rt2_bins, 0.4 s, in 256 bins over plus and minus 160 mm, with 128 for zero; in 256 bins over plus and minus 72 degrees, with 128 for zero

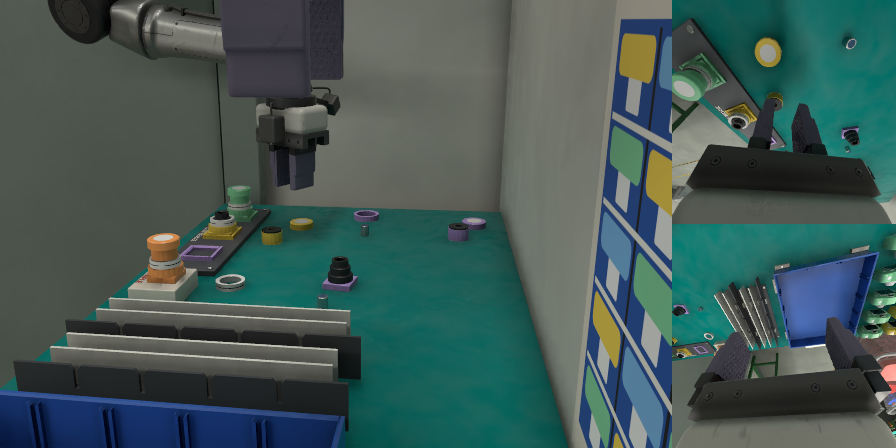R 385 -228 280, 0 0 -100, 0 -100 0, 94. L 258 324 89, 0 0 -100, 83 -56 0, 25. Base. Camera 467 -595 302, -15 95 -29, 99 16 -1

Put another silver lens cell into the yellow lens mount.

0 128 128 128 128 128 128 0 189 142 115 128 128 128 188 128 128 128
